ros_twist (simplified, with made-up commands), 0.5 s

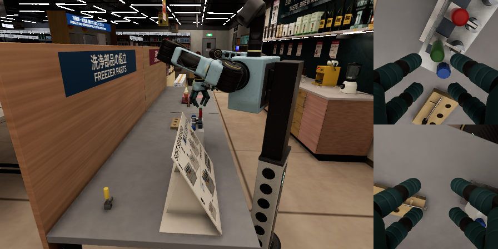R 381 -279 1121, 0 0 -100, -76 65 0, 30, tips 19 -23 131, 19 23 131, -19 23 131, -19 -23 131. L 352 -47 1064, -1 -4 -100, 52 85 -4, 29, tips 19 23 131, 19 -22 131, -19 -22 131, -19 22 131. Base. Camera -246 1009 1375, 51 -79 -34, -84 -55 2

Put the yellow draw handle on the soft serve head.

right_twist: {linear: {x: 0.000, y: -0.001, z: 0.000}, angular: {x: 0.00, y: 0.00, z: 0.00}}
right_gripper: {position: 0.030}
right_thumb: {thumb_x: 0.000, thumb_y: 0.000, thumb_z: 0.000}
right_index: {index_x: 0.000, index_y: 0.000, index_z: 0.000}
right_middle: {middle_x: 0.000, middle_y: 0.000, middle_z: 0.000}
right_ring: {ring_x: 0.000, ring_y: 0.000, ring_z: 0.000}
left_twist: {linear: {x: 0.019, y: 0.117, z: 0.024}, angular: {x: 0.00, y: 0.00, z: 0.12}}
left_gripper: {position: 0.037}
left_thumb: {thumb_x: 0.000, thumb_y: 0.008, thumb_z: 0.000}
left_index: {index_x: 0.000, index_y: -0.008, index_z: 0.000}
left_middle: {middle_x: 0.000, middle_y: -0.008, middle_z: 0.000}
left_ring: {ring_x: 0.000, ring_y: 0.007, ring_z: 0.000}
cmd_vel: {linear: {x: 0.000, y: 0.000}, angular: {z: 0.000}}
